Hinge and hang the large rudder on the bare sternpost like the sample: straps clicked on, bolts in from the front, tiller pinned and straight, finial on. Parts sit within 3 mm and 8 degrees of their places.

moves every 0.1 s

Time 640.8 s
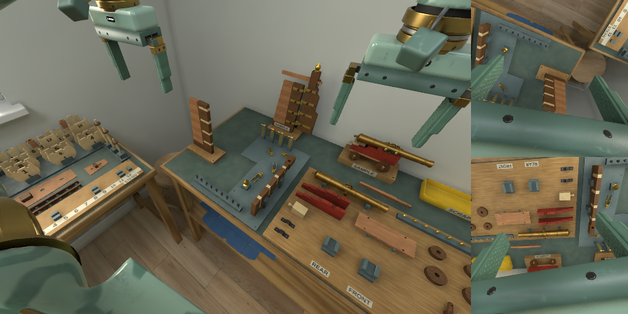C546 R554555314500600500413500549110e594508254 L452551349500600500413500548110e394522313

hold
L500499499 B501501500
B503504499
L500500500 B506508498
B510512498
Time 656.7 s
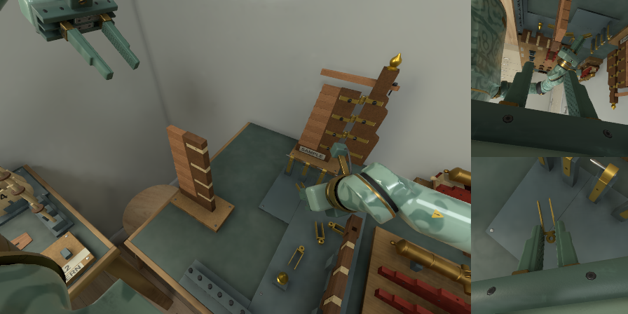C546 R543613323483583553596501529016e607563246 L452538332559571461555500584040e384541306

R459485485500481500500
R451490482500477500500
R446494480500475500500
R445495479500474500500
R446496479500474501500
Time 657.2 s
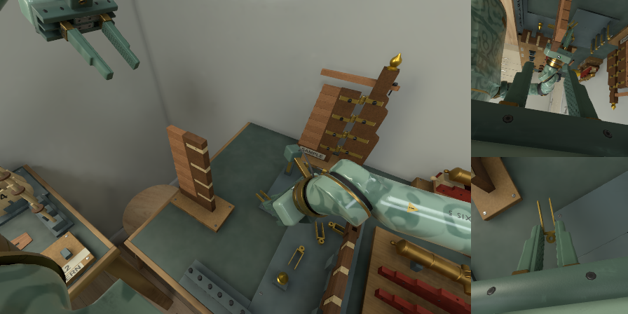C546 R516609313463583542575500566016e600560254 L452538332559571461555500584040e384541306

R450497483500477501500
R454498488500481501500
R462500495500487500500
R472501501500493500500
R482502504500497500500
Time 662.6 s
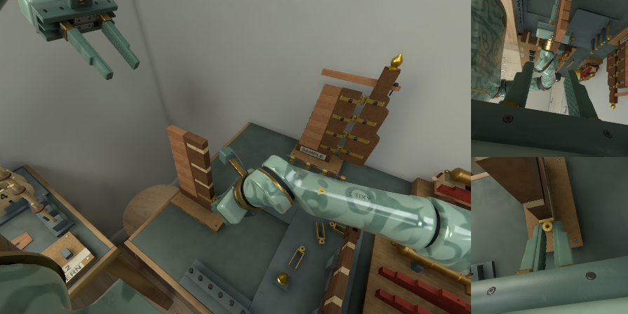C546 R487612316449579533555500583011e579566266 L452538332559571461555500584040e384541306

R502499499500500500515
hold
hold
R500499499
R500499499
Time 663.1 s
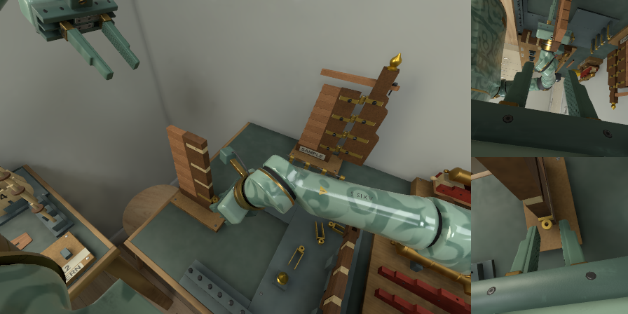C546 R487612316449580533555501583026e580566266 L452538332559571461555500584040e384541306

R505499496
R510500493
R512499492500499500500
R512498492500498500500
R515497489500493499500
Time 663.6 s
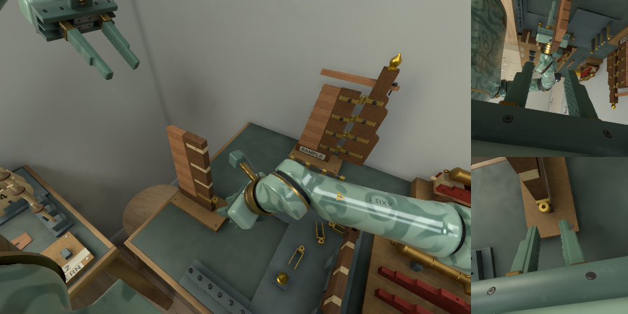C546 R493612313449580532553500585026e585565263 L452538332559571461555500584040e384541306

R521497486499487498500
R526498484498480497500
R528498483498475496500
R528499483499471496500
R528499483499469496500
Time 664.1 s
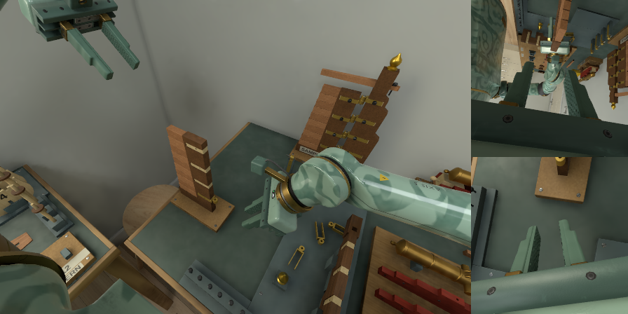C546 R506611304445583509515500599026e595559259 L452538332559571461555500584040e384541306

R529499484499468495500
R530499484500467495500
R530498484501467495500
R531499484501468495500
R531499485501468495500
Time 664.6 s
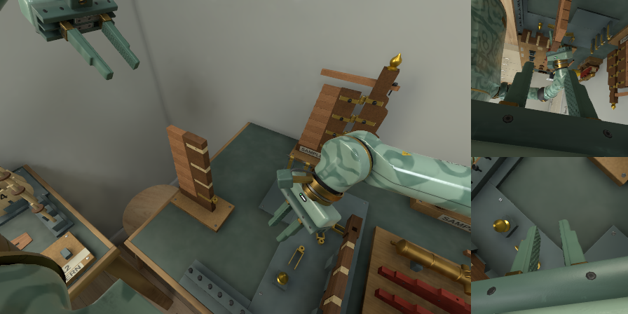C546 R522610296456588481459499591026e598551258 L452538332559571461555500584040e384541306

R531500486502469496500
R528503487502472496500
R524507489502476497500
R517511493501483497500
R511514496501489498500
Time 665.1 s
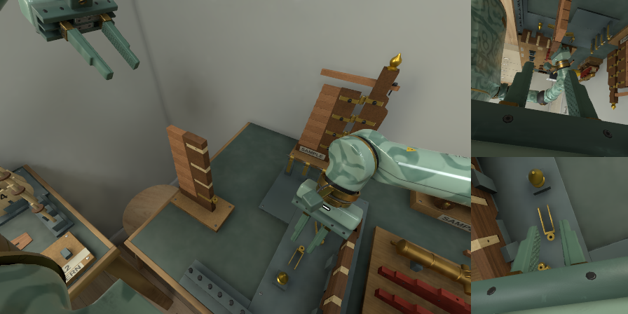C546 R534614291471590469425499566026e598545258 L452538332559571461555500584040e384541306

R505513498
R501510499
R499505499
hold
hold
hold
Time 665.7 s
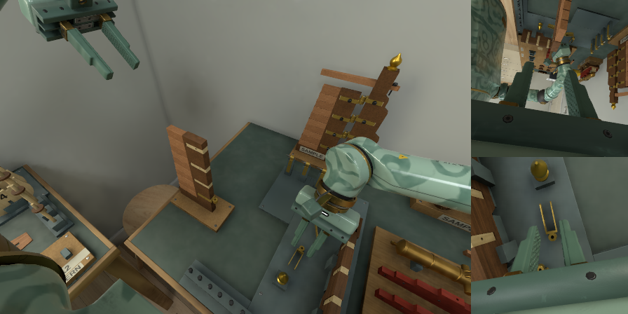C546 R534618291472591468424499564026e597547258 L452538332559571461555500584040e384541306

R501505500500499499500
R501511500
R500515500
R500514500
R500509499
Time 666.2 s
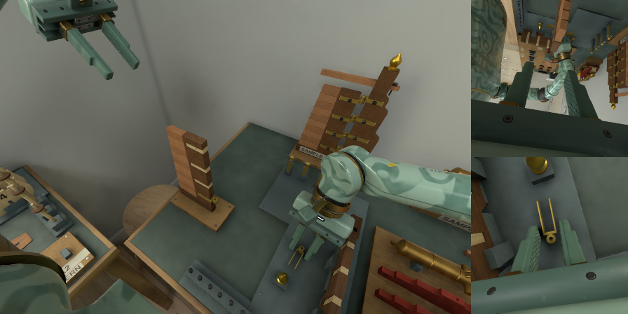C546 R535624291474591468423500564026e596550259 L452538332559571461555500584040e384541306

hold
hold
R500500500
R500500500499500500474
hold
hold
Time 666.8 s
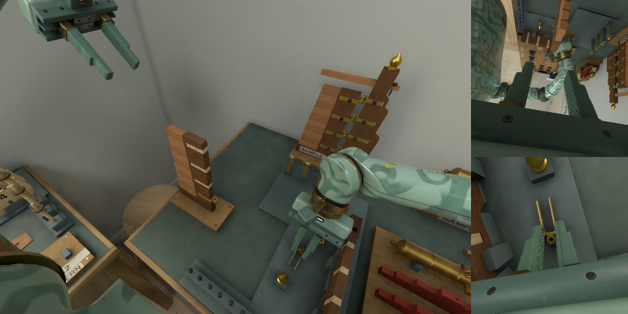C546 R535624291474591467423501564016e596551259 L452538332559571461555500584040e384541306

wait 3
R500496500
R500492500
R500490500
R500490499
R500488500
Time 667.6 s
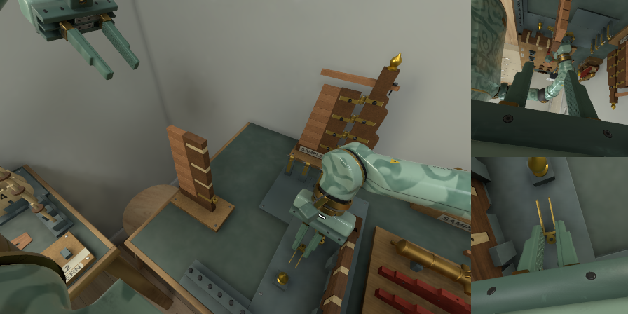C546 R535621291474591467423501564016e596549259 L452538332559571461555500584040e384541306

R499486500500501500500
R496482501500505500500
R491478503500511500500
R484477506500518500500
R478479508500524500500
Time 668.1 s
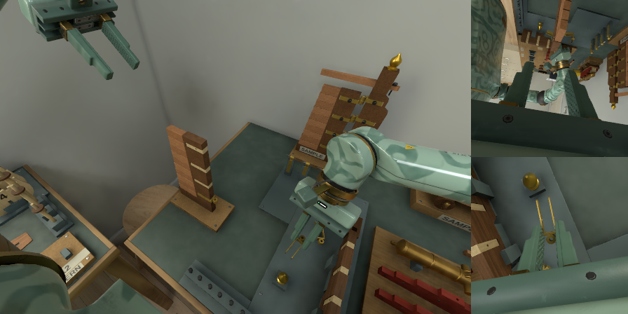C546 R531611292469591471433501575016e597545258 L452538332559571461555500584040e384541306

R474483510500529500500
R473485512500532500500
R472486512500533501500
R473486512501533501500
R473486512501533500500
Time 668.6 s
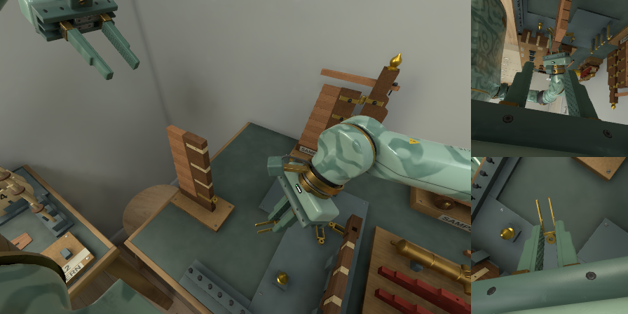C546 R517603299459591492484501599016e597546259 L452538332559571461555500584040e384541306

R473486513500533500500
R474486513500533500500
R475487512500532501500
R475489512501528501500
R475492513501524500500
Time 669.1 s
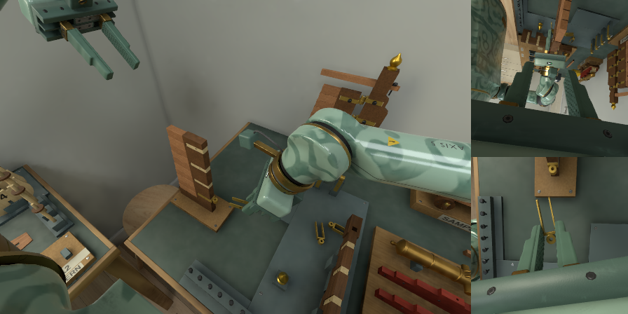C546 R504597306461591516539501592016e589543264 L452538332559571461555500584040e384541306

R477495513500517500500
R480499512500511500500
R486501508
R491501505
R496500502
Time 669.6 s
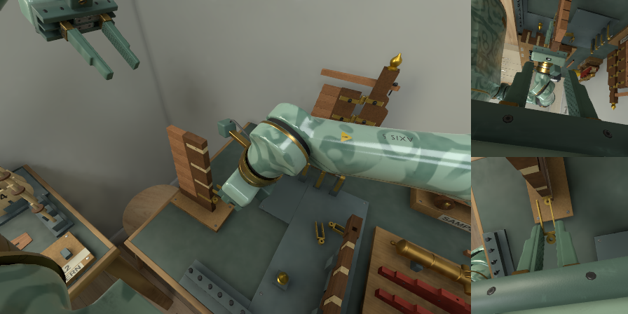C546 R494596311464591523555501584016e580542269 L452538332559571461555500584040e384541306

hold
R500500500
hold
hold
R499499501500501500500
R497499502501501500500
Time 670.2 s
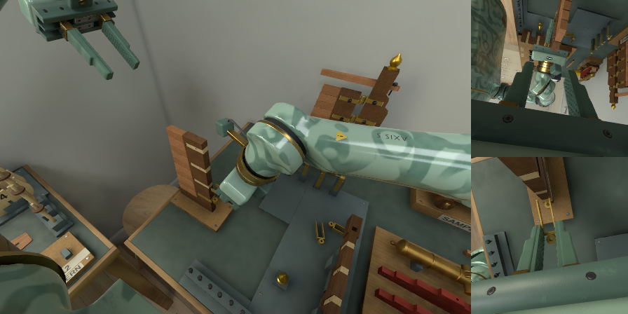C546 R494596312464591523555501583016e579542269 L452538332559571461555500584040e384541306

R495500503
R493500504
R493500504
R495499503
hold
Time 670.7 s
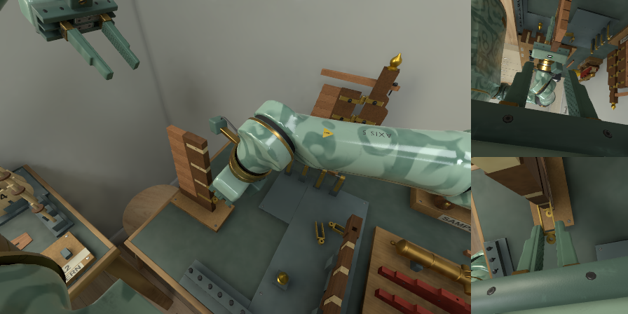C546 R491596314465591524555500583016e576542270 L452538332559571461555500584040e384541306

R499499500
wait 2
R496499502
R493499504
R493500504
R495500503500500500510
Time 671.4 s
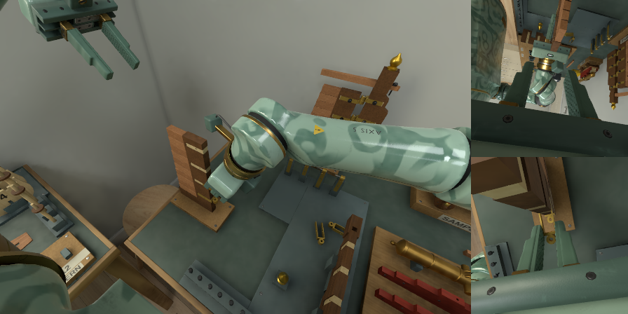C546 R489596315465591524555500583016e573542271 L452538332559571461555500584040e384541306

R497499502500500500507
R499499500
hold
R501500499
R504502497501500501500
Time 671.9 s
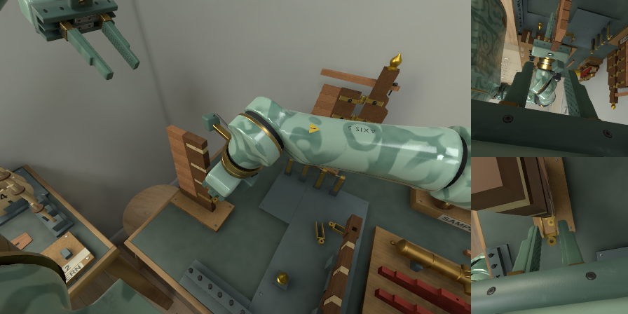C546 R488596316465591524555500583023e572542272 L452538332559571461555500584040e384541306

R507505495501500503500
R509506494502501504500
R509505494502501503500
R505503496501500502500
hold
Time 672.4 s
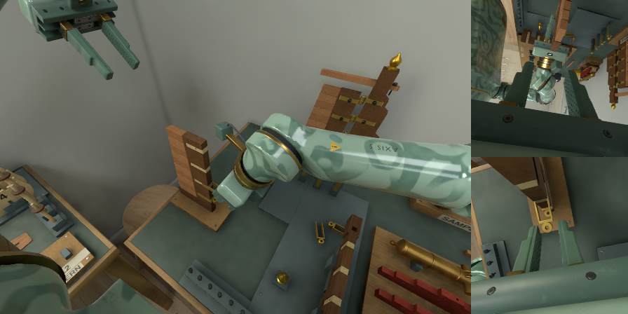C546 R492599313460588526556500583023e579546269 L452538332559571461555500584040e384541306

R500500499
R500500499500500500477
hold
hold
hold
R499499500
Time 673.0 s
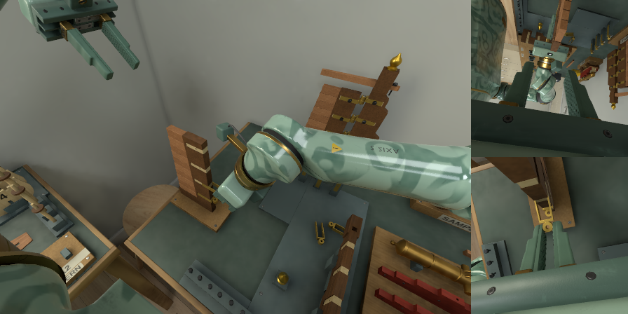C546 R492599313460588526556501583011e579546269 L452538332559571461555500584040e384541306

R495499503
R489499507
R484499510
R483499511
R487499508
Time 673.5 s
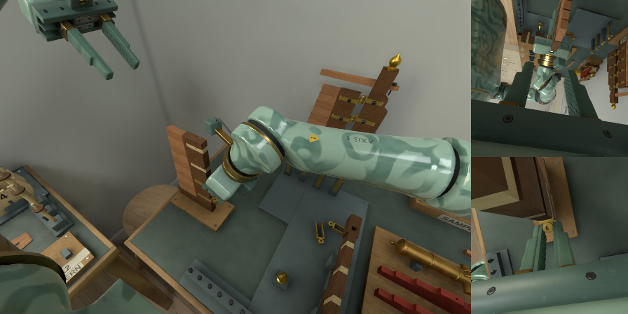C546 R486598317461589525556501583011e573546272 L452538332559571461555500584040e384541307

R492500506
hold
hold
R497500503
R500500500
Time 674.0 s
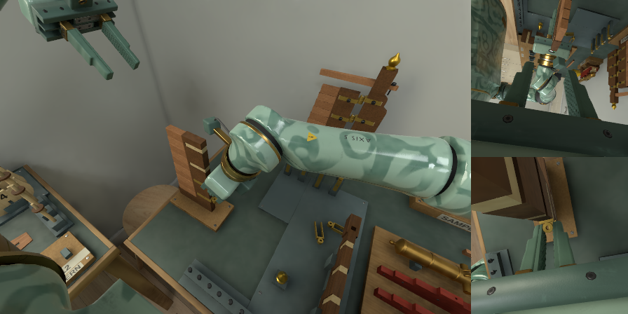C546 R486598317461589525556501583011e572545272 L452538332559571461555500584040e384541307

R501499499501500501500
R501499499
hold
R501499499
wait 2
R501499499500500500515
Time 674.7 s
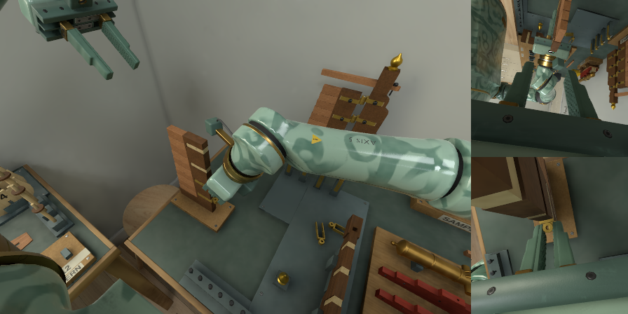C546 R487598316461588526556501583013e574546271 L452538332559571461555500584040e384541306

hold
hold
hold
R503500498
R508500494
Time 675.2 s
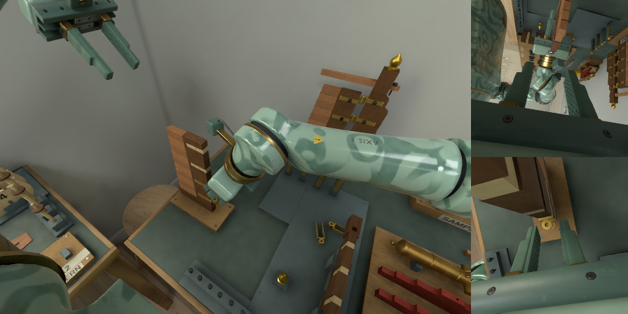C546 R488598316461588526556501583026e574545271 L452538332559571461555500584040e384541306

R511499492
R512499492500501500500
R516499492500504499500
R524501491499509498500
R535504490497515497500
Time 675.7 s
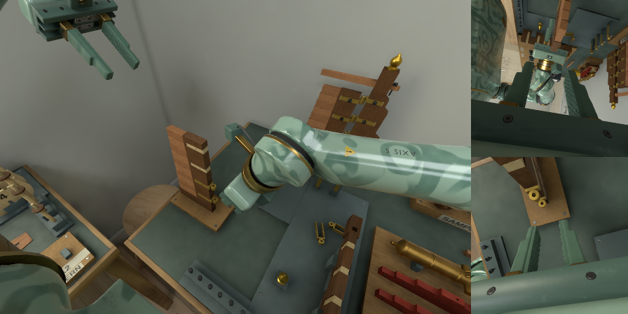C546 R498598311465589529563500577026e582544268 L452538332559571461555500584040e384541306

R543507489496521496500
R547509489495526496500
R549511490494529496500
R550512490493530496500
R550512490493530496500
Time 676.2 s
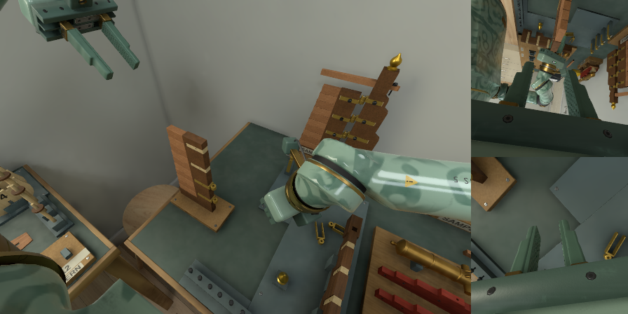C546 R523604306485594531592502539026e595543260 L452538332559571461555500584040e384541306

R550512490493530497500
R549512490492530497500
R545514490493528498500
R539516491494524499500
R530518492495519500500
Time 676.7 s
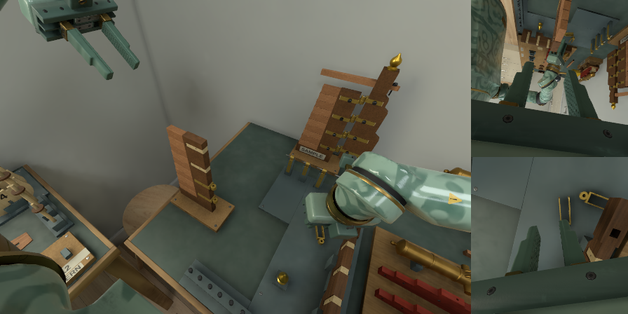C546 R546611301501597523600501491026e605545252 L452538332559571461555500584040e384541306

R519518495496513500500
R510516497498507500500
R504512498
R501508499
hold
